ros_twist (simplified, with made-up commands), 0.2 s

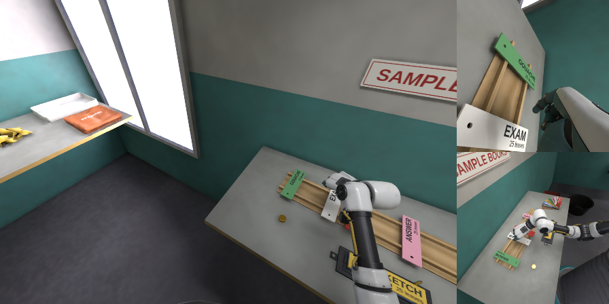R 567 -344 90, 36 -40 -84, 75 66 1, 47, tips 15 4 124, 15 89 125, 6 43 74, -10 41 66, -21 39 60. Base. Camera 80 7 662, 76 11 -64, 14 -99 0

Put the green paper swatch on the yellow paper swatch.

twist: {linear: {x: 0.113, y: 0.193, z: 0.000}, angular: {x: 0.02, y: 0.02, z: 0.53}}
gripper: {position: 0.047}
thumb: {thumb_x: 0.000, thumb_y: 0.000, thumb_z: 0.000}
index: {index_x: 0.000, index_y: 0.000, index_z: 0.000}
middle: {middle_x: 0.000, middle_y: 0.000, middle_z: 0.000}
ring: {ring_x: 0.000, ring_y: 0.000, ring_z: 0.000}
little: {little_x: 0.000, little_y: 0.000, little_z: 0.000}
cmd_vel: {linear: {x: 0.000, y: 0.000}, angular: {z: 0.00}}
